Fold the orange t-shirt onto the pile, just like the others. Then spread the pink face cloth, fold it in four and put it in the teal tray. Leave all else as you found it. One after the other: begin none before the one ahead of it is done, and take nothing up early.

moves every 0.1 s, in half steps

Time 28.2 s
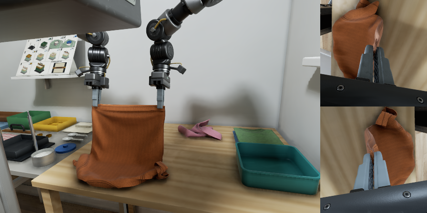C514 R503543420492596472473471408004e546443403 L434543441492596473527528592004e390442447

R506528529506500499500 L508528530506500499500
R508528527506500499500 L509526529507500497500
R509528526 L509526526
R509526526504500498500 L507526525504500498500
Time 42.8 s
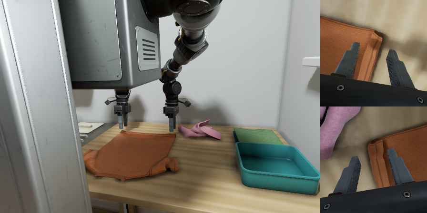C514 R517586475498599490472490405044e535484432 L449586496497600491528510595044e412481470

R500470503508500499500 L500472503507500497500
R502470501508500499500 L499470502508500499500
R498472499507500497500 L500472497508500499500
R500474497507500497500 L500474497507500497500e477474505
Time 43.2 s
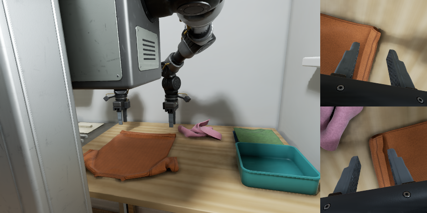C514 R517580475499600496471496404044e542478432 L449579496499600497528503596044e407476472

R500476497507500497500 L500476497505500496500e479474505
R500480497506500499500 L498480496506500499500
R498488496503500500500 L500488497
hold
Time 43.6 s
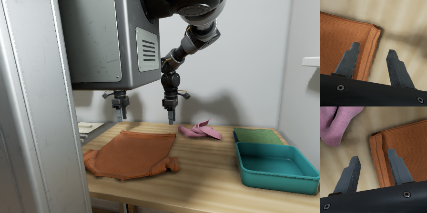C514 R517576475500600500471500404044e546474432 L449576495500600500528500596044e404472473

hold
R500500500
R500500500500500500496 L500500500500500500496
R492502497 L506502492
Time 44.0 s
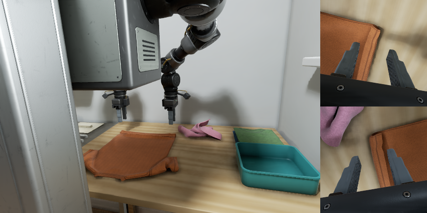C514 R517576475500600500471500404040e546474432 L449576495500600500528500596044e404472473

R482506494500500500491 L513506485500500500490
R475510494 L520510482
R473514496500500500492 L521512481500500500492
R473516493 L522514479
